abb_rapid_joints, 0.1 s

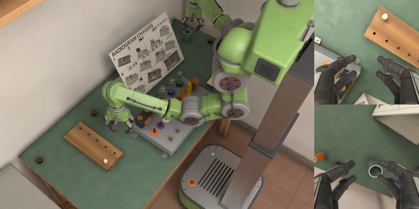R joints 20 18 29 59 129 136 82, 554 -368 122, -1 0 -100, 89 46 -1, 46, tips 18 -31 146, 18 31 147, -18 31 146, -18 -31 147. L joints 30 -17 64 64 123 144 -58, 426 395 145, -1 0 -100, 88 48 -1, 42, tips 18 29 147, 18 -29 147, -18 -29 146, -18 28 147. Torso joints 826. Base. Camera -142 897 1341, 35 -47 -81, -80 -60 1
T_ROB_R: MoveAbsJ [19.9,18.2,29.0,59.2,128.8,136.2,81.5], vmax, fine, tool0;
T_ROB_R: g_MoveTo 45.8;
T_ROB_R: Set_thumb [18.5,-30.7,146.3];
T_ROB_R: Set_index [18.4,31.1,146.7];
T_ROB_R: Set_middle [-18.4,30.5,146.3];
T_ROB_R: Set_ring [-18.4,-30.6,146.6];
T_ROB_L: MoveAbsJ [30.0,-16.9,64.0,63.6,122.9,144.0,-58.4], vmax, fine, tool0;
T_ROB_L: g_MoveTo 41.7;
T_ROB_L: Set_thumb [18.1,28.8,147.0];
T_ROB_L: Set_index [18.4,-29.0,146.8];
T_ROB_L: Set_middle [-18.4,-28.7,146.5];
T_ROB_L: Set_ring [-18.4,28.4,146.5];
Set_torso [826.3];
Set_base [0.0,0.0,0.0];

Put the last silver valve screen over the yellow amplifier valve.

T_ROB_R: MoveAbsJ [19.9,26.6,21.3,54.4,134.4,127.9,89.2], vmax, fine, tool0;
T_ROB_R: g_MoveTo 46.0;
T_ROB_R: Set_thumb [18.4,-30.8,146.3];
T_ROB_R: Set_index [18.4,31.3,146.7];
T_ROB_R: Set_middle [-18.4,30.7,146.3];
T_ROB_R: Set_ring [-18.4,-30.8,146.6];
T_ROB_L: MoveAbsJ [30.1,-17.3,64.2,63.8,122.9,144.2,-58.6], vmax, fine, tool0;
T_ROB_L: g_MoveTo 42.0;
T_ROB_L: Set_thumb [18.1,29.7,147.0];
T_ROB_L: Set_index [18.4,-28.9,146.9];
T_ROB_L: Set_middle [-18.4,-28.4,146.6];
T_ROB_L: Set_ring [-18.4,28.7,146.6];
Set_base [-0.1,0.0,0.0];
